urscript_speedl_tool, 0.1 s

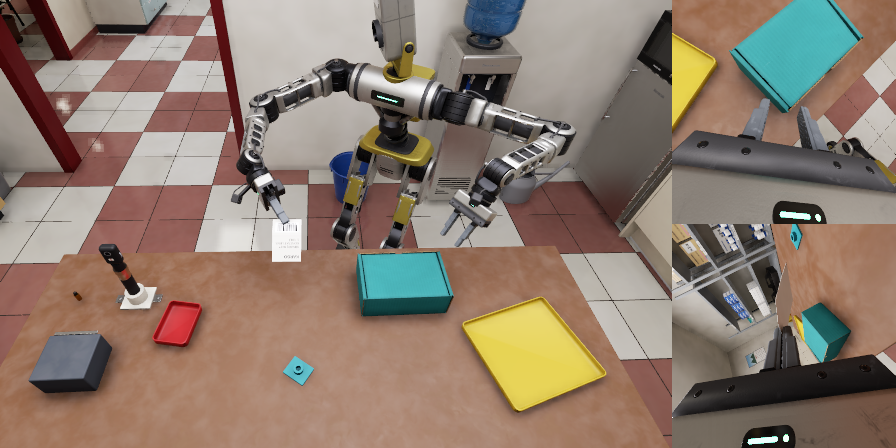R -121 745 723, 53 30 -80, -1 94 34, 0. L 338 790 713, -45 83 -32, -62 -3 79, 40. Base. Camera 947, 2 72 69, 100 -2 0

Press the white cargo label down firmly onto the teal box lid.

speedl(in_tool([-0.179, -0.001, 0.167, 0.00, 0.00, 0.00]), a=5) # right
rq_move(255) # right
speedl(in_tool([0.158, -0.110, 0.121, 0.23, -0.14, -0.22]), a=5) # left
rq_move(163) # left
set_base([0.000, 0.000, 0.00])
